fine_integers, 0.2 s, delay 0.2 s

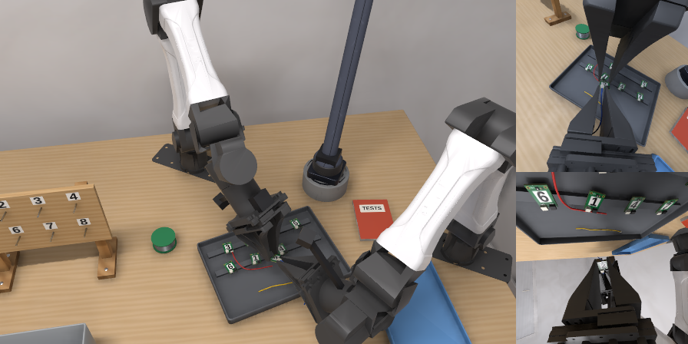R 270 -19 81, 24 71 -66, -94 33 1, 17. L 286 17 94, -27 -80 -54, -95 32 0, 9. Camera 732 169 795, -64 -29 -71, -41 91 0
26961,-1924,8062,-13763,19481,6345,1677,28648,1660,9389,12974,-18171,7127,907

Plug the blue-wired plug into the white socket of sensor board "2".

26961,-1925,8062,-13766,19487,6354,677,28536,1810,9781,13012,-18260,6970,900
